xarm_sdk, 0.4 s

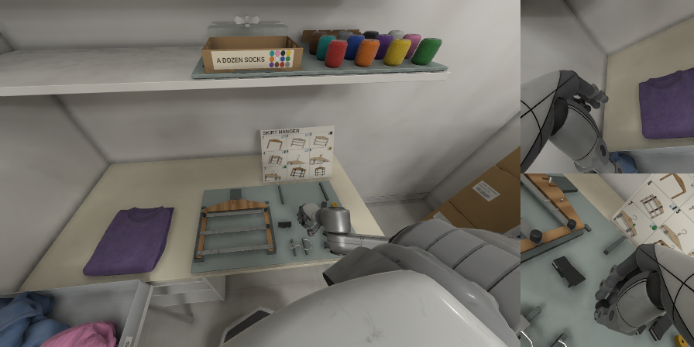R 364 -392 828, 0 0 -100, 99 -14 0, 9, tips 16 37 134, 26 62 135, 7 64 135, -11 44 64. L 495 449 1172, 0 0 -100, -100 0 0, 104, tips 9 10 133, 25 -112 135, 6 -113 135, -11 -113 131. Base. Head -29 46. Camera 122 -39 1536, 61 -33 -72, -48 -88 0
right.set_servo_cartesian([363.7, -391.7, 828.4, 179.9, 0.1, 81.9])
right.set_gripper_position(76)
right.move_thumb(16.4, 37.1, 133.9)
right.move_index(26.1, 61.6, 135.3)
right.move_middle(7.2, 63.6, 134.8)
right.move_ring(-10.9, 44.0, 64.4)
left.set_servo_cartesian([494.9, 449.0, 1172.0, 179.9, 0.0, -90.0])
left.set_gripper_position(850)
left.move_thumb(8.8, 9.9, 133.1)
left.move_index(24.9, -112.5, 134.8)
left.move_middle(6.5, -112.6, 135.3)
left.move_ring(-11.4, -113.3, 131.3)
base.move(0.0, 0.0, 0.0)
head.move(-28.6, 45.7)

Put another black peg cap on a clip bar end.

right.set_servo_cartesian([408.0, -299.7, 830.6, 180.0, 0.1, 82.0])
right.set_gripper_position(0)
right.move_thumb(16.9, 49.5, 129.4)
right.move_index(24.6, 55.0, 133.1)
right.move_middle(6.8, 56.7, 132.0)
right.move_ring(-10.9, 45.8, 60.4)
left.set_servo_cartesian([495.8, 449.3, 1171.4, 179.9, -0.1, -90.0])
base.move(-0.1, 0.0, 0.0)
